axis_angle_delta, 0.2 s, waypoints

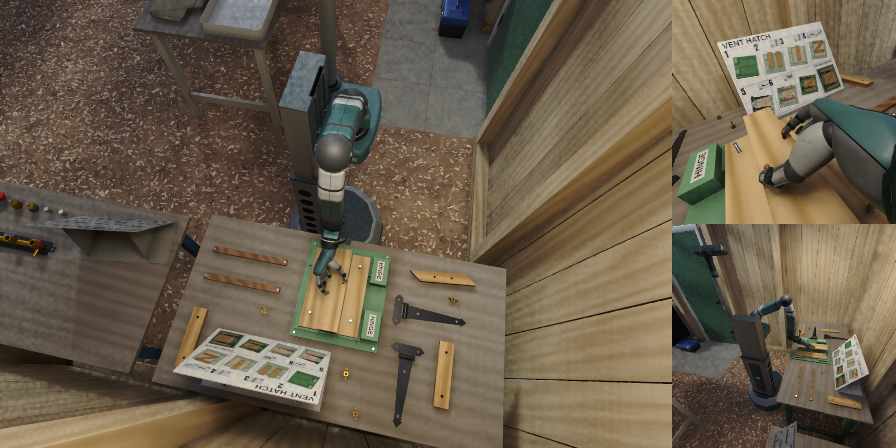R 136 -529 945, 58 -53 -62, -67 -74 0, 46, tips 15 4 124, 15 86 126, 6 45 63. Base. Camera 225 -802 2198, -10 37 -92, 97 25 -1

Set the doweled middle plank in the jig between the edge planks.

position: 0.0 0.1 -2.2; rotation: -0.40 -0.88 0.28 0.2; gripper: 3.1; thumb: 0.1 1.4 0.0; index: 0.1 -1.3 0.0; middle: 0.0 0.0 0.0
base: 0.0 0.0 0.0
